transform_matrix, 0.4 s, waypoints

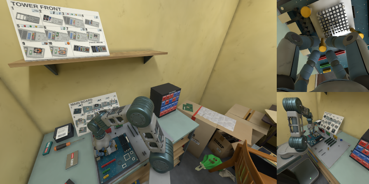R 442 136 84, -1 0 -100, -91 -42 1, 25, tips 0 -22 157, 22 0 157, 0 22 157, -22 0 157. Base. Camera 19 118 739, 76 -44 -48, -50 -87 0
matrix: 0.415 -0.910 -0.007 0.442 -0.910 -0.415 -0.003 0.136 0.000 0.008 -1.000 0.084; gripper: 0.025; thumb: 0.000 -0.022 0.157; index: 0.022 0.000 0.157; middle: 0.000 0.022 0.157; ring: -0.022 0.000 0.157
base: 0.000 0.000 0.000

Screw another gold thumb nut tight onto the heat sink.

matrix: 0.413 -0.911 -0.007 0.442 -0.911 -0.413 -0.003 0.136 0.000 0.007 -1.000 0.084; gripper: 0.013; thumb: 0.000 -0.015 0.158; index: 0.014 0.000 0.158; middle: 0.000 0.017 0.158; ring: -0.016 0.000 0.157
